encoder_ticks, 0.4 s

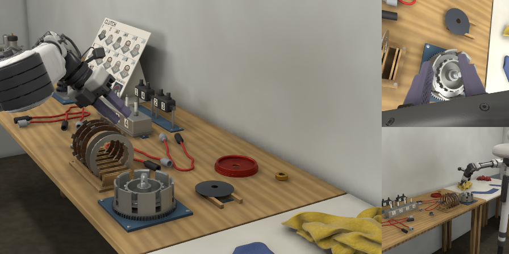R joints 49 107 -80 136 66 -86 -139, 693 114 212, 68 -3 -73, 55 -64 53, 35. Torso joints 654. Base. Camera 541 -1226 648, 22 92 -33, 97 -23 1
2610,3266,1143,3592,2802,1070,470,35,654,0,0,2048

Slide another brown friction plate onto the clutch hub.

2272,3339,1057,3471,2943,874,362,35,652,0,0,2048
